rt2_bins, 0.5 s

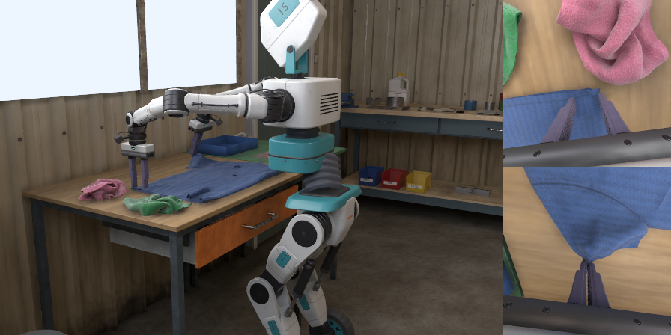R 689 -145 861, 37 -1 -93, 0 100 -1, 4. L 566 347 818, 0 0 -100, 100 0 0, 46. Base. Camera -779 1701 1303, 51 -83 -22, -85 -52 0

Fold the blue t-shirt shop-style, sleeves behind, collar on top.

0 128 128 128 128 128 128 242 128 128 122 129 127 128 163 128 128 128
